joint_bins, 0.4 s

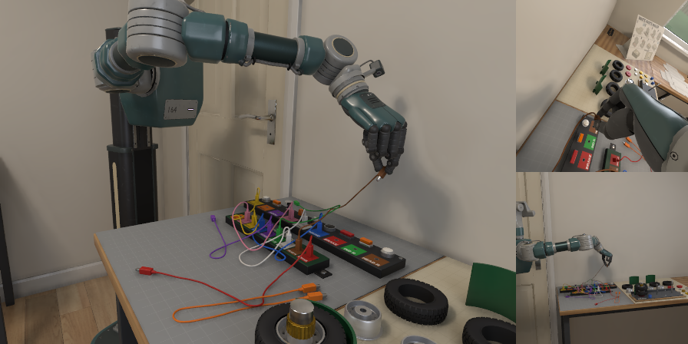R joints 98 27 -100 78 -118 71 -91, 710 -83 183, 8 15 -99, 88 -48 0, 0, tips 15 37 124, 16 57 126, 7 45 63, -11 42 56, -22 42 51. Torso joints 640. Base. Camera 810 -708 293, -50 84 -21, 86 52 3

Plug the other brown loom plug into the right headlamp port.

115 137 127 138 101 127 196 0 128 128 128 128 128 128 128 128 128 128 128 128 128 128 128 128 128 128 128
